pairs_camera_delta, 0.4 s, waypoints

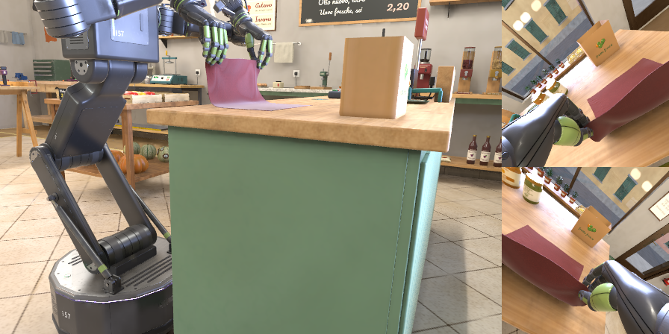R -100 -280 956, 3 98 21, 88 7 -48, 0, tips 18 48 123, 20 63 124, 3 51 127, -13 53 122, -28 54 110. L 24 -328 1170, 3 98 20, -88 -7 47, 0, tips 14 -39 125, 21 -50 126, 4 -51 127, -12 -47 122, -28 -49 109. Camera 948, 2 -97 -23

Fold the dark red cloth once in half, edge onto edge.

R: position x=+1 y=-2 z=+0 rotation rx=+0.3 ry=-0.3 rz=+0.4 thumb thumb_x=-1 thumb_y=+9 thumb_z=-4 index index_x=+0 index_y=-3 index_z=-1 middle middle_x=+1 middle_y=-7 middle_z=-4 little little_x=+0 little_y=+0 little_z=+0 | L: position x=+0 y=+0 z=+0 rotation rx=+0.0 ry=-0.2 rz=+0.6 thumb thumb_x=+2 thumb_y=-18 thumb_z=-6 index index_x=-1 index_y=+10 index_z=-4 middle middle_x=+0 middle_y=+6 middle_z=-3 ring ring_x=+0 ring_y=-1 ring_z=+0 little little_x=+0 little_y=+0 little_z=+0
